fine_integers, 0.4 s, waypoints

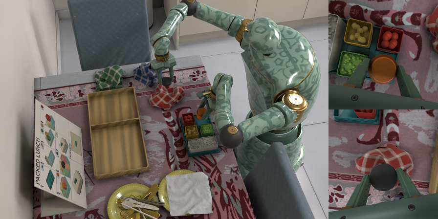R 567 -169 136, -6 26 -96, 98 22 0, 52. L 445 32 87, 38 -4 -92, -11 -99 0, 53. Base. Camera 910 1129 1629, -15 -59 -79, -96 26 -1
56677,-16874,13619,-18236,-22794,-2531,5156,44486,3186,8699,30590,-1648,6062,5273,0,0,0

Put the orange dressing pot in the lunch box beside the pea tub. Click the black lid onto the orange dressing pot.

54819,-18896,13695,-17723,-23184,-2479,4464,43582,2830,6152,30565,-1735,6051,4609,-18,-19,1
